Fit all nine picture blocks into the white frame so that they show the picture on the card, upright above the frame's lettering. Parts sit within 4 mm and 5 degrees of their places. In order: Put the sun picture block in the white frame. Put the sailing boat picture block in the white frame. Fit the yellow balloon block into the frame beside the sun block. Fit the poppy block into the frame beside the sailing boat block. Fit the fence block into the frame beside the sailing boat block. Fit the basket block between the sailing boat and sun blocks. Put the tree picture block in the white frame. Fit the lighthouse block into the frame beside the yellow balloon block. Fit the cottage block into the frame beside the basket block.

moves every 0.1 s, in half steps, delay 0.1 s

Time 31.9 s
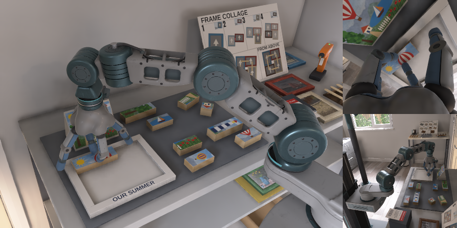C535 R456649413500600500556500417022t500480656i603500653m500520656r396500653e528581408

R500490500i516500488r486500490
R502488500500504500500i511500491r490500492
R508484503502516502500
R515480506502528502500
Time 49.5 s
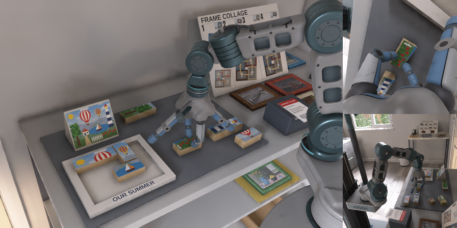C535 R523651435500600500471500596026t500478658i624500638m500524659r376500638e587556421

R500510502t500505498i499500501m500489496r501500501
Rt500510495i495500504m500482492r505500504
Rt500513494i493500506m500478489r507500506
Ri493500506r507500506
Ri493500505r507500505
R500506500i493500505r507500505
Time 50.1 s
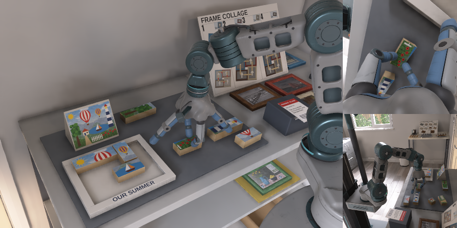C535 R523651436500600500471500596024t500479657i617500644m500522658r383500644e587556421

R500500500i493500505r507500505
R500484500i493500505r507500505
R495464493500500500500i493500505r507500505
R482446480500494502500i493500504m500483491r507500504
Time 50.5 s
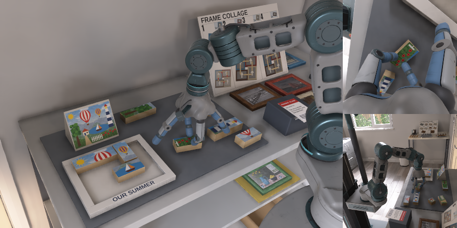C535 R523649435500600500471500596020t500481657i609500650m500519657r391500650e587556421

R470442462500490500500
R453458440500484500500
R437482422500480500500i496500502r504500502
R426496411500478500500i495500502r505500502
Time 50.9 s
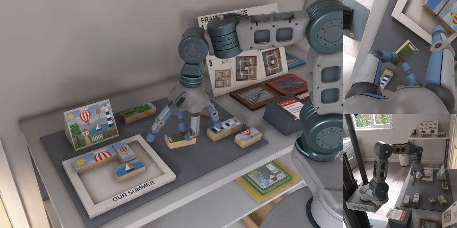C535 R515639426500600500463500593020t500481657i603500653m500519657r397500653e586555418

R424502406500476500500
R431506415500478500500i496500502r504500502
R444508431500482500500
R461508453498488500500
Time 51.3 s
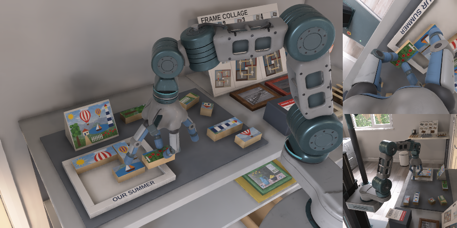C535 R500639408500600501448500586020t500481657i598500655m500519657r402500655e572557412

R477508469498492502500
R491504487500496502500
R498500496
hold
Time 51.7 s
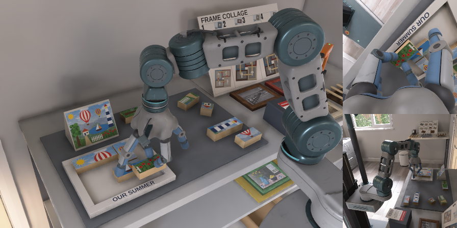C535 R496641402500600500444500583020t500481657i597500656m500519657r403500656e566559409

hold
hold
R500504502500502502500t500509496m500485493
R500506502t500508497m500487494
R500508500502502502500t500507497m500488494
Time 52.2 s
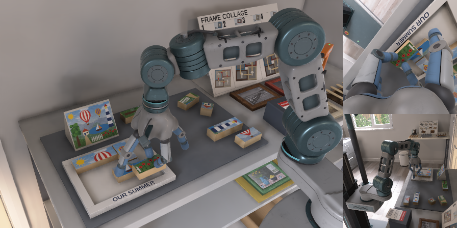C535 R496641402499600500445499583020t500481657i597500656m500519657r403500656e566559409

R500510500
R500510500t500506497m500489495
R500510502
R500510500
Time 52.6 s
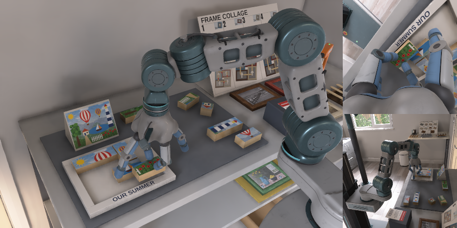C535 R496644402499600501445498584020t500481657i597500656m500519657r403500656e566559409

R500512502m500490495
R498510504
R498510504
R498510502
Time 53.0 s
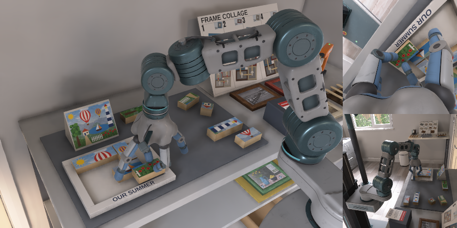C535 R496646403499600501445498584020t500481657i597500656m500519657r403500656e565559409

R500510500
R502510500
R504510500
R502510500
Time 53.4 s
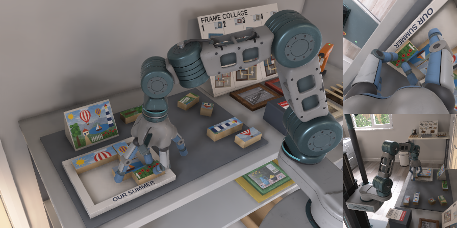C535 R496648403499600501445498584020t500481657i597500656m500519657r403500656e565560409

R500510500
R500506500
R500500500
hold
hold
